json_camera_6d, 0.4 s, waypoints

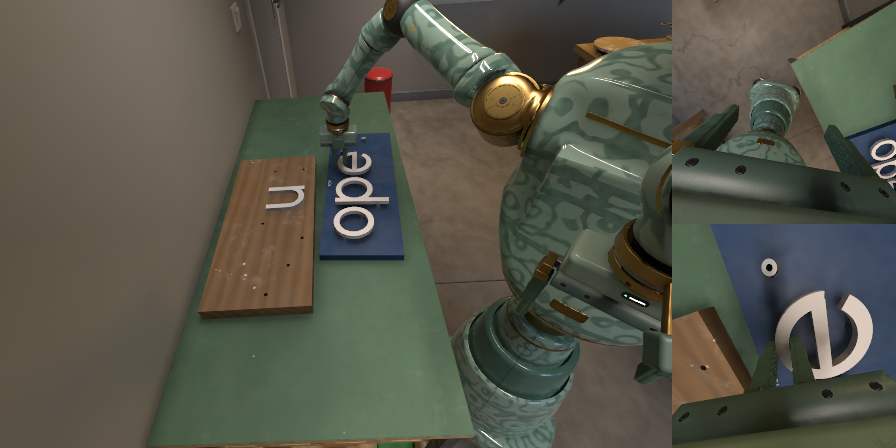R 14 -205 1074, 7 66 75, 100 -1 -8, 17. L 272 122 364, 6 68 73, -75 -45 49, 110. Base. Camera 698, -6 -68 -73
{"right": {"position": [0.014, -0.205, 1.074], "rotation": [0.049, -0.748, 0.662, 0.997, -0.008, -0.082], "gripper": 0.017}, "left": {"position": [0.272, 0.122, 0.364], "rotation": [-0.659, 0.574, -0.486, -0.749, -0.450, 0.486], "gripper": 0.110}, "base": [0.000, 0.000, 0.000]}

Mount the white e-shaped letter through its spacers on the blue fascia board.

{"right": {"position": [0.015, -0.202, 1.077], "rotation": [0.049, -0.749, 0.661, 0.997, -0.008, -0.083], "gripper": 0.000}, "left": {"position": [0.272, 0.122, 0.364], "rotation": [-0.659, 0.573, -0.486, -0.749, -0.450, 0.486], "gripper": 0.110}, "base": [0.000, 0.000, 0.000]}
